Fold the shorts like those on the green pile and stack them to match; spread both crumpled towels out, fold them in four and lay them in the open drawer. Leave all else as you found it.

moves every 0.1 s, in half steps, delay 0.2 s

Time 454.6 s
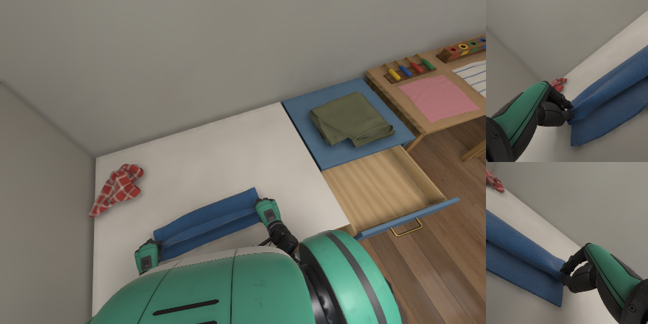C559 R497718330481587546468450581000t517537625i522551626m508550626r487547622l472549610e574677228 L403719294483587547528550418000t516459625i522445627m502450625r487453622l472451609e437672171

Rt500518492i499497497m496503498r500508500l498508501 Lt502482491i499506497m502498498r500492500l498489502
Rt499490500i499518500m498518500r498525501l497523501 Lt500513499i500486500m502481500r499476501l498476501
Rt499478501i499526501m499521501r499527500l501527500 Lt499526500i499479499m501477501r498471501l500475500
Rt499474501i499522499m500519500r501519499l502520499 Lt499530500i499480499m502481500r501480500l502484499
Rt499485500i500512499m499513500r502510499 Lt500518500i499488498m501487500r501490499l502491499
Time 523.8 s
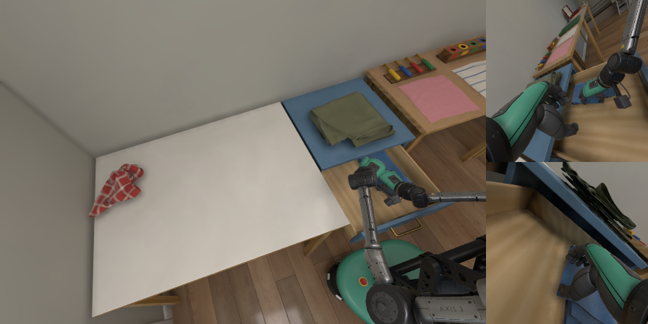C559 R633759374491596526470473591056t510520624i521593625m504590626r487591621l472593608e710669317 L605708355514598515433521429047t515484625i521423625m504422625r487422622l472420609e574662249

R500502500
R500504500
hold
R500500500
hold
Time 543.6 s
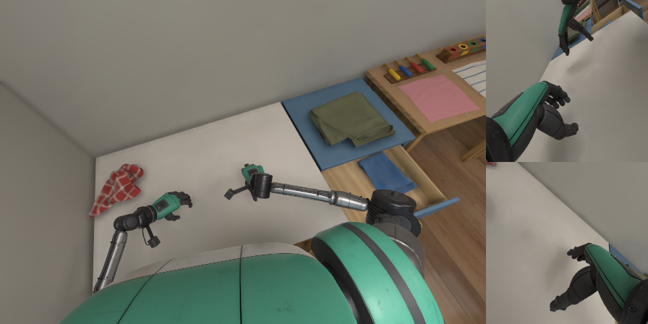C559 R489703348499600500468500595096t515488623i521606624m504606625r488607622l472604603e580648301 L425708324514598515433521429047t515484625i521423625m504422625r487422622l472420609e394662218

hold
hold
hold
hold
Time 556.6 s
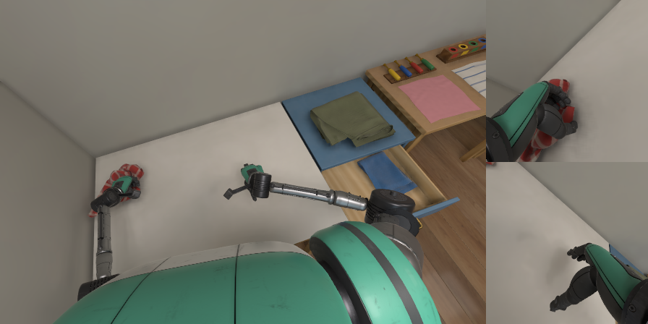C559 R489703349500600500468500595096t515488623i521606624m504606625r488607622l472604603e580648301 L362724354498599510518510402036t515479624i521428625m504427625r487428622l472426609e400659251

L498500499i500505500m500505500r500506500l501505500
Lt500496500i500505500m500505500r500506500l501505500
Lt500496500i500505500m500505500r500506500l500505500
Lt500496500i500505500m500505500r500506500l500505500
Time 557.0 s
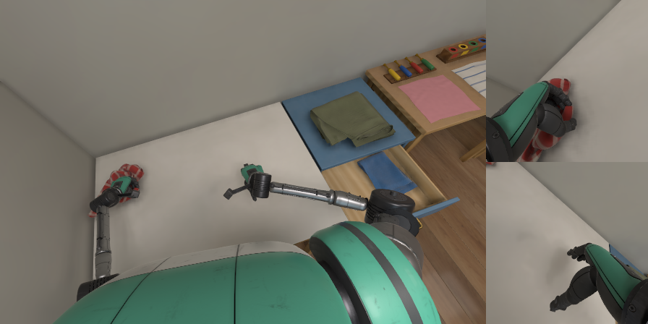C559 R489703349500600500468500595096t515488623i521606624m504606625r488607622l472604603e580648301 L362724354498599510518510402026t515475624i521434625m504434625r487435622l472432609e400658251

Lt500496500i500505500m500505500r500506500l500505500
Lt499496500i500505500m500505500r500506500l500505500
Lt499495500i500505500m500505500r500506500l500505500
Lt500495500i500505500m500505500r500506499l500505500
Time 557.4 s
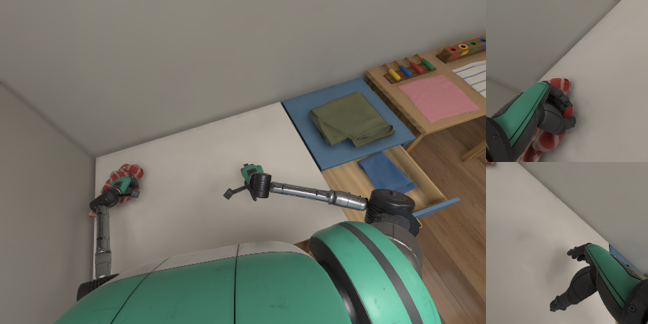C559 R489703349500600500468500595096t515488623i521606624m504606625r488607622l472604603e580648301 L362724354498599510518510402015t516470624i521440625m504440625r487443622l472438609e400658251

Lt500495500i500506500m500505500r500506499l500506500
Lt500495500i500506500m500505500r500506500l500506500
Lt500495500i500506499m500505500l500506500
Lt500494500i500506499m500505500l500505500
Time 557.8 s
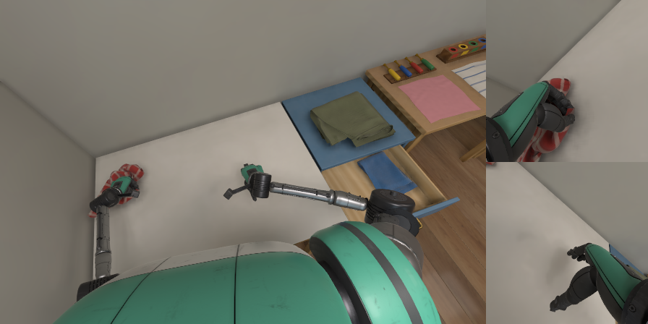C559 R489703349500600500468500595096t515488623i521606624m504606625r488607622l472604603e580648301 L362724354498599510518510402003t515465625i521447626m504446625r487450621l472445609e400658251

Lt500494500m500506500
Lt500492499
Lt502480493i498510496m501506497
Lt504464484i497518492m501510494
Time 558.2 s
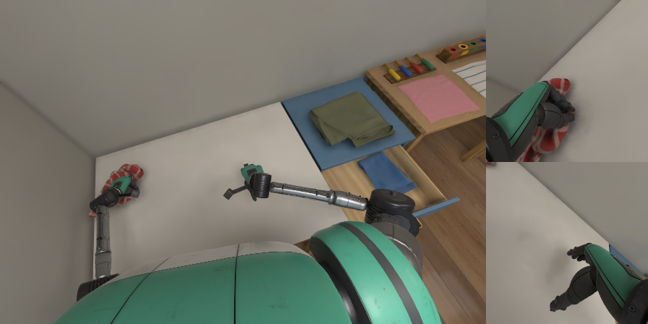C559 R489703349500600500468500595096t515488623i521606624m504606625r488607622l472604603e580648301 L362724354498599510518510402000t514464626i522450626m504450627r487454622l472451610e400658251

Lt507454473i497525487m502514491
hold
hold
R506490502497500508500t500511501i500495501m500494500r500495500l500496502 L507468497506500502500t507457475
R512480503496502517500i500490501m500489500r500489500 L514438493511500502500
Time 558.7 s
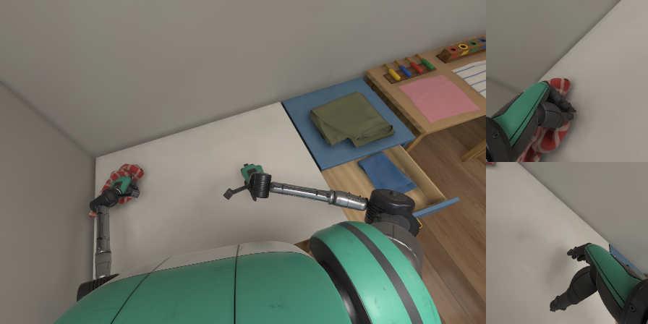C559 R489703349500600500468500595096t515488623i521606624m504606625r488607622l472604603e580648301 L362724354498599510518510402000t513459625i521452625m502451626r487454622l472451610e400658251

R516474505494502520500t500510502i500497501m500497500r500493499l500496502 L518424488513500502500e504522450
R516474505494502520500t501522501i500491502m500494500r500494499l499498501 L519424489515500503500
R514478504495502523500t500501500i500496500m500497500r500499500 L527428491515500503500
R514484504494502524500t500510500i500494500m500495500r500498500 L534430491515498503500
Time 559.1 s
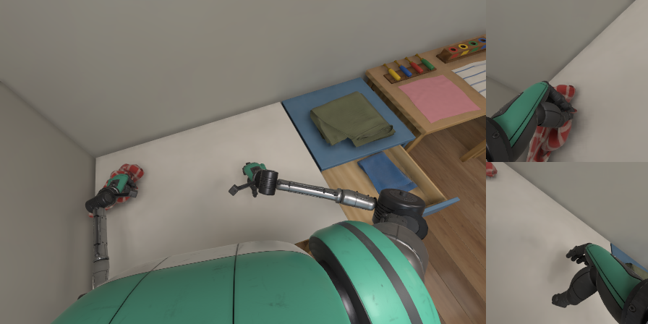C559 R491700349490599497469499595085t515498624i521599626m504598625r488598622l473597606e584645299 L364714353496599516518517403000t513459625i521452625m502451626r487454622l472451609e400662244

R513486506494502524500t499490499i500501498m500499500 L539430492515498503500
R513484506494502524500i500502499 L540432493513498502500
R513484506492502523500 L539432492513498502500
R513484506491502525500i500501500 L539432492515498503500
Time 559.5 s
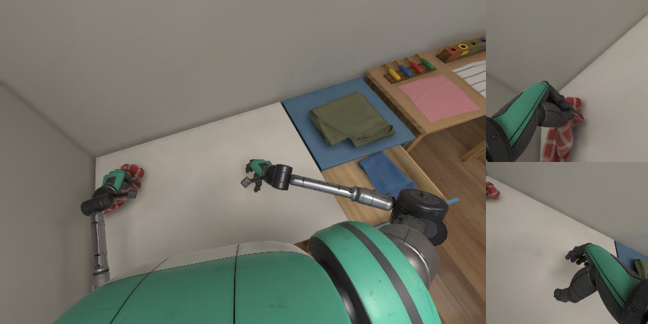C559 R493696350473596494471498596071t515508625i521593626m504595625r488596621l472595607e592640296 L371698351494596528518528406000t513459625i521452625m502451626r487454622l472451609e402665235

R511486505492504526500 L540432493514498504500
R512486503494504524500 L540432493514498504500
R512486503494502524500 L540432493515500503500
R513486506494502524500 L542432491513500502500
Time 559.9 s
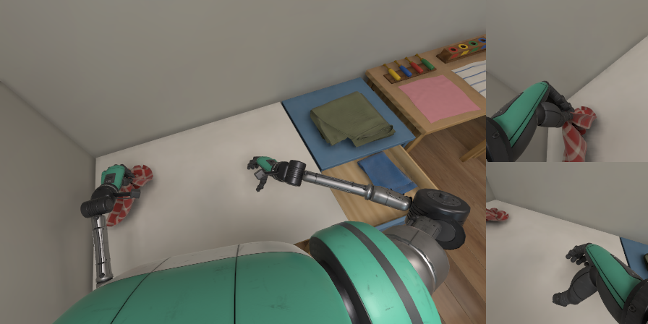C559 R495692351456589489473498596080t514500624i521595625m504595625r488595621l472595607e597634293 L379683350491592537519538410000t513459625i521452625m502451626r487454622l472451609e406668230

R511488505495502523500 L543434492512498503500
R509490504493502522500 L545438494511498502500
R508490503493502522500 L547440495511500502500
R508492503494502520500 L547440495511500502500
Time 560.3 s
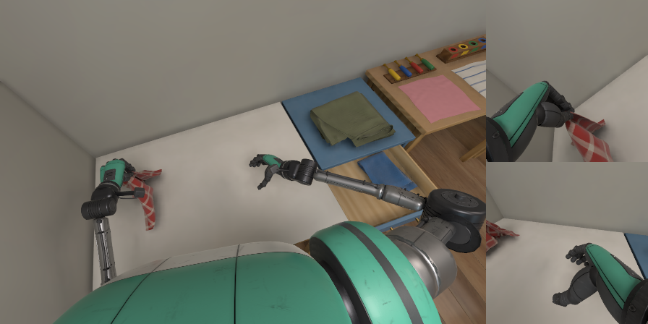C559 R496689352441579487474497597080t514499624i521595625m504595625r488595621l472595607e601629291 L388668349489588547519548414000t513459625i521452625m502451626r487454622l472451609e410670228

R508492503494502520500 L547438495511500502500
R508490503494502520500 L545440496511500502500
R506492502496502517500 L535454497509500501500
R503494502497500512500 L525466498506500502500
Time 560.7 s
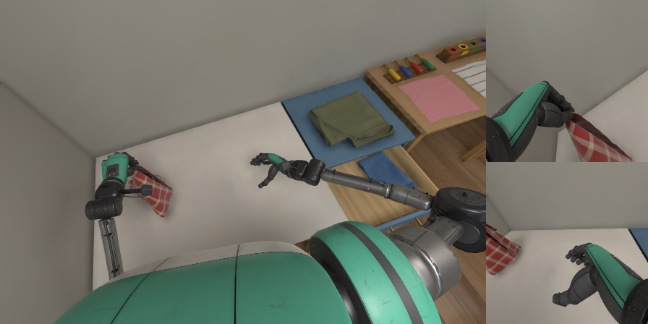C559 R498687352429568484476498597080t514499624i521595625m504595625r488595621l472595607e603626291 L398655347487584553519555418000t513459625i521452625m502451626r487454622l472451609e415672229

R498496499496500509500e498474521 L521472497504500501500
R499494502497500508500e496468524 L521472497504500501500
R505496503498502511500e495462526 L525464498506500502500e491498506
R511494505496502517500 L537452495508500503500e490496512
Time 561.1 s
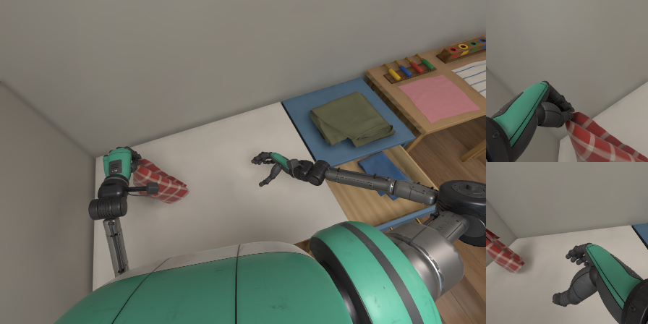C559 R498685353422560483477498597080t514499624i521595625m504595625r488595621l472595607e603621293 L404647347486581557518559421000t513459625i521452625m502451626r487454622l472451609e417672231

R511492502494502520500 L545444494511498502500e501498520
R508492498492500519500 L548438496511498502500e494494524
R507494497492500519500 L548438493512500503500e486490525
R503494499494502520500 L544440491512500503500e496494521
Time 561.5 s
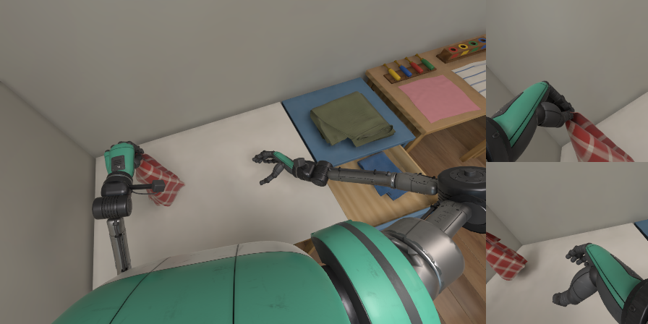C559 R499683354415551483479498598080t514499624i521595625m504595625r488595621l472595607e602615297 L411637346485577562518564425000t513459625i521452625m502451626r487454622l472451609e417672234

R500498500494502520500 L541446489512500503500e509498523
R500496500495502518500 L541442489515502503500e508496524
R501498498496502514500 L533456490511502502500e497494519
L515478495e493496510
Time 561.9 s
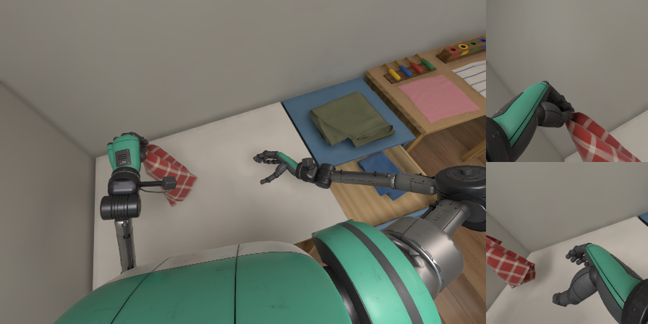C559 R500681354409537482480499598080t514499624i521595625m504595625r488595621l472595607e602616298 L421624344483571568517571431000t513459625i521452625m502451626r487454622l472451609e416670240

R500500500501500503500 Le496498502
hold
hold
hold
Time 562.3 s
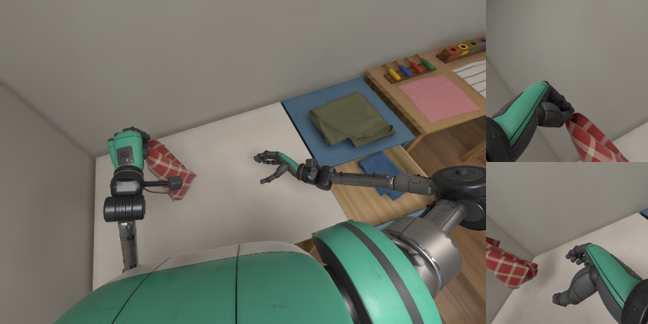C559 R500681354406530482481499598080t514499624i521595625m504595625r488595621l472595607e601617299 L425618343482567572515574434000t513459625i521452625m502451626r487454622l472451609e416669242

hold
hold
hold
hold
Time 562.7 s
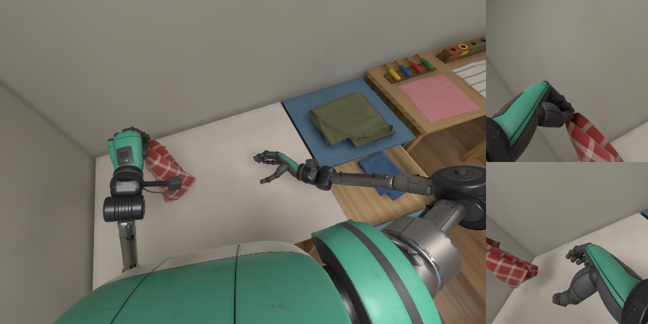C559 R500681354406530482481499598080t514499624i521595625m504595625r488595621l472595607e601617299 L425618343483567572515574434000t513459625i521452625m502451626r487454622l472451609e416669242

hold
hold
hold
hold
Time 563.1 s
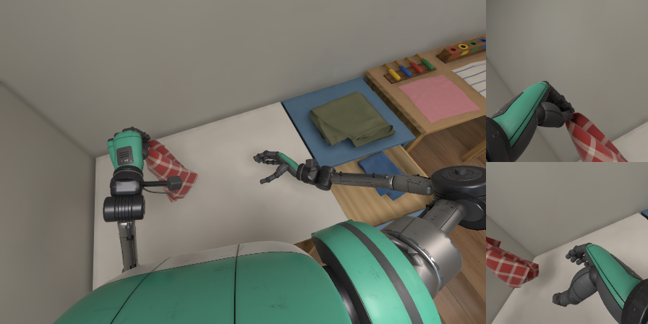C559 R500681354406530482480499598080t514499624i521595625m504595625r488595621l472595607e601617299 L425618343483567572515574434000t513459625i521452625m502451626r487454622l472451609e416669242

hold
hold
hold
hold
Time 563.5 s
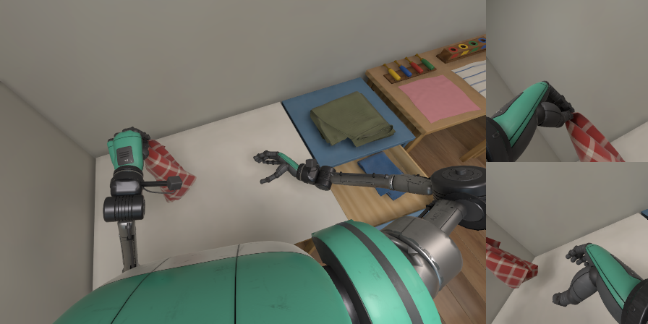C559 R500681354406530482481499598080t514499624i521595625m504595625r488595621l472595607e601617299 L425618343483567572515574434000t513459625i521452625m502451626r487454622l472451609e416669242

hold
hold
hold
hold
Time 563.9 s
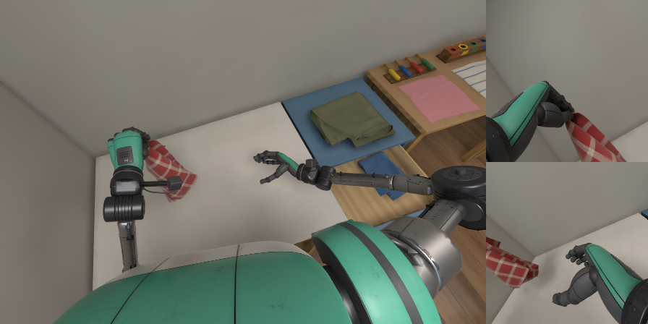C559 R500681354406530482481499598080t514499624i521595625m504595625r488595621l472595607e601617299 L425618343483567572515574434000t513459625i521452625m502451626r487454622l472451609e416669242

hold
hold
hold
hold
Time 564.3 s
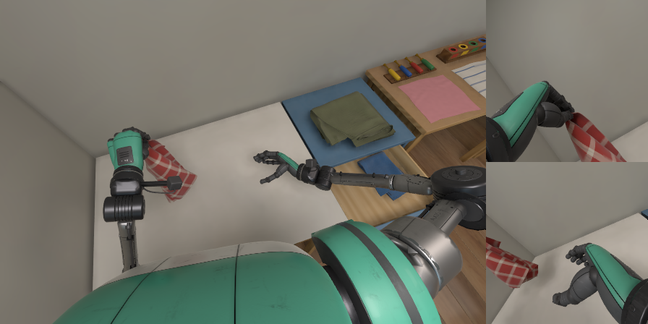C559 R500681354406530482481499598080t514499624i521595625m504595625r488595621l472595607e601617299 L425618343483567572515574434000t513459625i521452625m502451626r487454622l472451609e416669242

hold
hold
hold
hold
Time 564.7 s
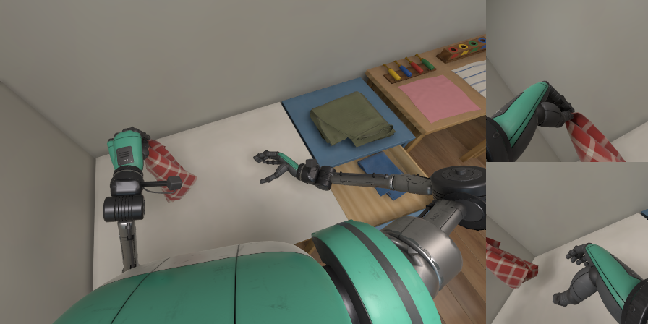C559 R500681354406530482481499598080t514499624i521595625m504595625r488595621l472595607e601617299 L425618343483567572515574434000t513459625i521452625m502451626r487454622l472451609e416669242

hold
hold
hold
hold
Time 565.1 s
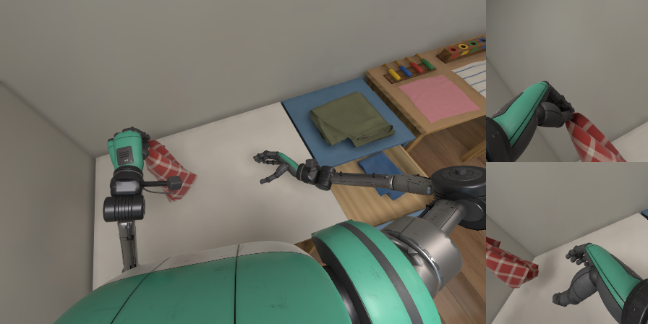C559 R500681354406530482481499598080t514499624i521595625m504595625r488595621l472595607e601617299 L425618343483567572515574434000t513459625i521452625m502451626r487454622l472451609e416669242

hold
hold
hold
hold
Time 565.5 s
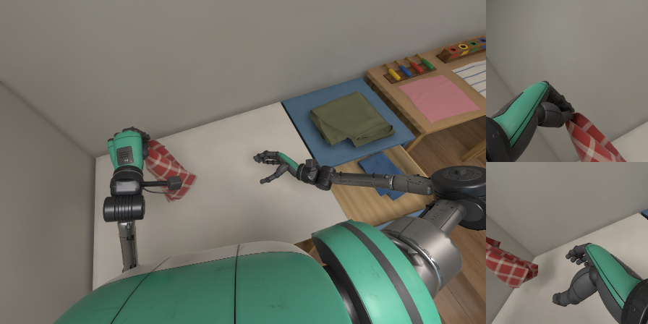C559 R500681354406530482481499598080t514499624i521595625m504595625r488595621l472595607e601617299 L425618343483567572515574434000t513459625i521452625m502451626r487454622l472451609e416669242

hold
hold
hold
hold
hold
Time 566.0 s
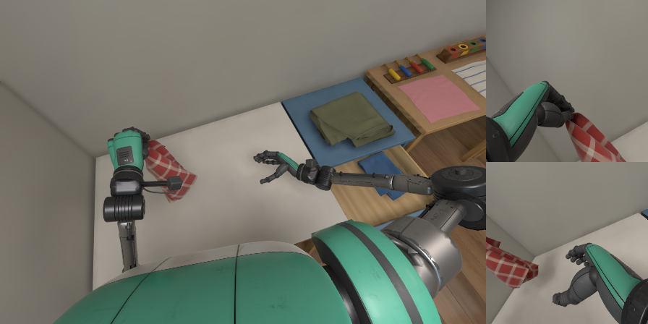C559 R500681354406530482481499598080t514499624i521595625m504595625r488595621l472595607e601617299 L425618343483567572515574434000t513459625i521452625m502451626r487454622l472451609e416669242

R496496502t501501500i500499500m500499500r500499500l500499501
R477478509500494500500t501507500i500493500m500494500r500493500l500494502
R455456518502488501500t500512500i500488500m500488500r500488500l500489502
R444446523502484501500t500513500i500487500m500488500r500488500l500489501
R444446523502484501500t500512500i500488500m500488500r500488500l500495500
R446446524503486499500t500505500i500497500m500499500r500494500l500497500
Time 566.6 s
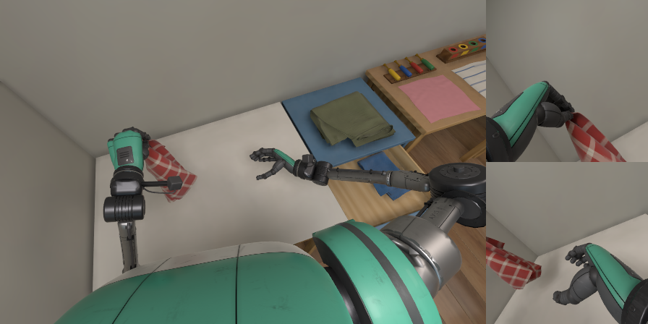C559 R495676355407530478476498597068t515506624i521588625m504589625r488589621l472588609e599616301 L425618343483567572515574434000t513459625i521452625m502451626r487454622l472451609e416669242

R446446524504486501500t501517497i500491499m500496499r500496500l500496500e465474542
R446444524503486502500t500501500i500498500m500497500e463470542
R446444524502484501500t500507499i500494500m500496500l500498500
R444446523502484501500t499494501i500502500
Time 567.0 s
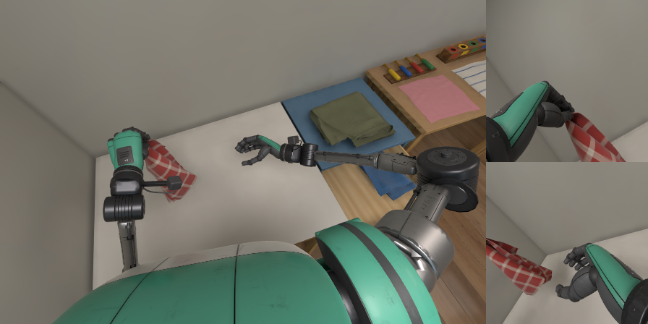C559 R483665360410530468465496594045t515519624i521578625m504580625r488578621l472581609e593613309 L425618343483567572515574434000t513459625i521452625m502451626r487454622l472451609e416670242

R444446523503486502500t500496501
R445446521503486502500
R444448520503486499500
R437460512503488499500
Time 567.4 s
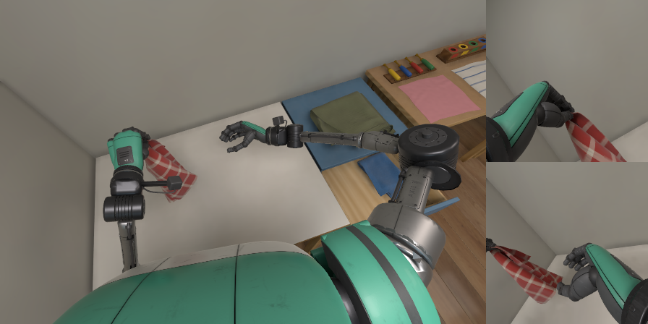C559 R472653365414529459455494589042t515519624i521575625m504577625r488577621l472579609e584606318 L425618343483567572515574434000t513459625i521452625m502451626r487454622l472451609e416670243

R430476497502488501500
R427482491502488501500
R426482489502488501500
R426482489503488502500
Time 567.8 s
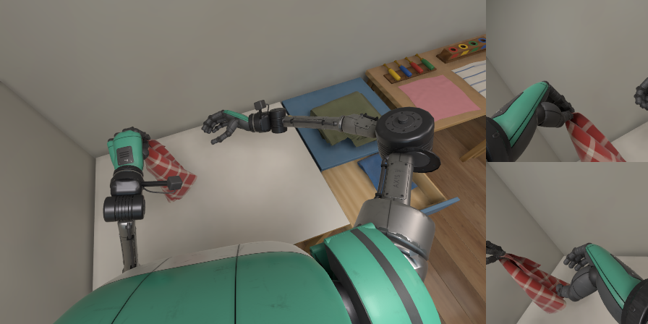C559 R459644367418530450446492584044t515517625i521576625m504577625r488577621l472579609e572602325 L425618343483567572515574434000t513459625i521452625m502451626r487454622l472451609e416670243

R426484489503490502500
R427482491502490501500
R432482491502490501500
R456490495502494501500
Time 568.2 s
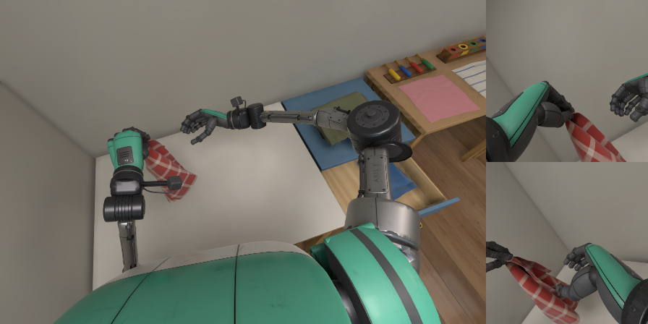C559 R443641365423530444439490579044t515517625i521576625m504577625r488577621l472579609e559601329 L425618343483567572515574434000t513459625i521452625m502451626r487454622l472451609e416670243

hold
hold
R504498501
hold
